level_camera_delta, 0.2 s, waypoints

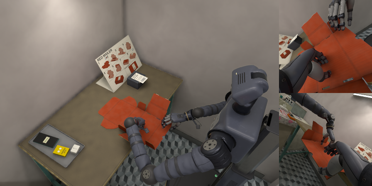R 217 1162 781, -52 85 -10, -84 -53 -8, 57, tips 15 11 125, 21 83 126, 4 83 125, -12 83 122, -27 85 109. L 30 1182 773, -1 100 0, -48 0 -88, 29, tips 16 -24 124, 21 -65 124, 4 -70 125, -12 -71 122, -27 -73 109. Base. Camera 2019, 2 73 69, 100 -2 0

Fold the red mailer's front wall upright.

R494532509501502501501t500500500i500500500m500500500r500500500l500500500 L501511499501499499499t499498500i500498501m500500500l500500500 B500500500
